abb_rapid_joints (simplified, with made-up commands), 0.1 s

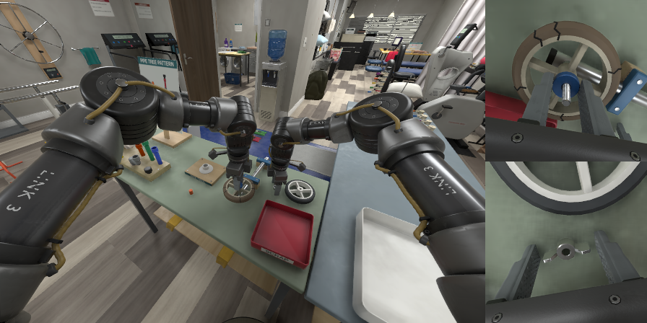R joints 103 12 -127 76 -60 20 68, 613 -176 13, 1 0 -100, -100 5 -1, 61. L joints 110 -7 -116 74 -67 27 61, 557 -12 102, 0 0 -100, 94 -35 0, 29. Torso joints 664. Base. Head -3 39. Camera 135 -5 551, 78 -4 -63, -5 -100 0
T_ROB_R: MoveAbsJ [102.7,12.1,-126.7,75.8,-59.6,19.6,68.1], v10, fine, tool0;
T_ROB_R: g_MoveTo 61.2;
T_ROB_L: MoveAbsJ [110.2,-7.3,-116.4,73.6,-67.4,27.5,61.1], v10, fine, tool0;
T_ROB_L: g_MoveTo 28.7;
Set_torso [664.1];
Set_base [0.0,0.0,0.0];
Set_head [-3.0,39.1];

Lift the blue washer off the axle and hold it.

T_ROB_R: MoveAbsJ [102.7,12.1,-126.7,75.8,-59.7,19.6,68.1], v10, fine, tool0;
T_ROB_R: g_MoveTo 61.7;
T_ROB_L: MoveAbsJ [110.2,-7.2,-116.4,73.7,-67.5,27.4,61.2], v10, fine, tool0;
T_ROB_L: g_MoveTo 0.0;
